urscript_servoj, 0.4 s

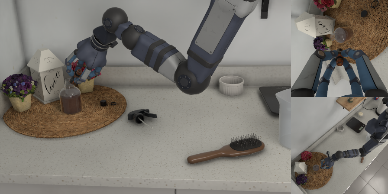R joints 28 19 106 -1 -83 -134, 483 -256 166, 58 -31 -75, -14 87 -47, 19, tips 0 -16 146, 17 0 146, 0 18 147, -18 0 146. Torso joints 595. Base. Camera 129 890 609, 11 -90 -41, -99 -11 -4
servoj([0.4915, 0.3239, 1.8468, -0.0183, -1.4468, -2.3452])
rq_move(223)
set_thumb([0.000, -0.016, 0.146])
set_index([0.017, 0.000, 0.146])
set_middle([0.000, 0.018, 0.147])
set_ring([-0.018, 0.000, 0.146])
set_torso([0.595])
set_base([0.000, 0.000, 0.0000])

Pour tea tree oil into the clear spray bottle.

servoj([0.4969, 0.3018, 1.7898, 0.0208, -1.2409, -2.3704])
rq_move(248)
set_thumb([0.000, -0.008, 0.142])
set_index([0.005, 0.002, 0.140])
set_middle([0.000, 0.005, 0.140])
set_ring([-0.005, -0.002, 0.140])
